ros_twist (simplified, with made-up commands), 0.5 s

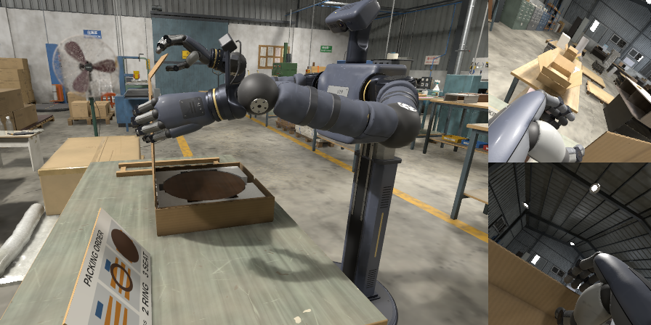R 713 -21 446, 90 -1 -44, 44 -4 90, 39, tips 15 20 124, 21 74 126, 4 73 125, -12 74 122, -27 76 109. L 776 322 329, 42 -84 -34, -90 -45 0, 39, tips 15 -20 124, 21 -73 125, 4 -74 125, -13 -74 122, -28 -76 110. Base. Camera 804 960 428, -32 -90 -30, -94 33 3

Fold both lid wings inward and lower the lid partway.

right_twist: {linear: {x: -0.055, y: -0.138, z: -0.003}, angular: {x: 0.57, y: 0.27, z: 0.14}}
right_gripper: {position: 0.039}
right_thumb: {thumb_x: 0.000, thumb_y: 0.000, thumb_z: 0.000}
right_index: {index_x: 0.000, index_y: 0.000, index_z: 0.000}
right_middle: {middle_x: 0.000, middle_y: 0.000, middle_z: 0.000}
right_ring: {ring_x: 0.000, ring_y: 0.000, ring_z: 0.000}
right_little: {little_x: 0.000, little_y: 0.000, little_z: 0.000}
left_twist: {linear: {x: 0.000, y: 0.000, z: 0.000}, angular: {x: 0.00, y: 0.00, z: 0.00}}
left_gripper: {position: 0.039}
left_thumb: {thumb_x: 0.000, thumb_y: 0.000, thumb_z: 0.000}
left_index: {index_x: 0.000, index_y: 0.000, index_z: 0.000}
left_middle: {middle_x: 0.000, middle_y: 0.000, middle_z: 0.000}
left_ring: {ring_x: 0.000, ring_y: 0.000, ring_z: 0.000}
left_little: {little_x: 0.000, little_y: 0.000, little_z: 0.000}
cmd_vel: {linear: {x: 0.000, y: 0.000}, angular: {z: 0.000}}
